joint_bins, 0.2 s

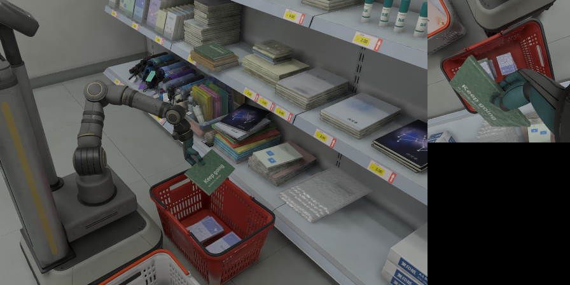R joints -61 52 -94 118 -135 -49 20, 420 -194 461, 30 -85 -42, -14 40 -91, 5, tips 14 33 103, 18 51 104, 4 50 104. Torso joints 9. Base. Camera -286 -1175 1378, 51 65 -56, 79 -61 0

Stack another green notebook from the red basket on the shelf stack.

96 114 92 122 114 110 98 0 128 128 128 128 128 128 128 128 128 128 128 128 128
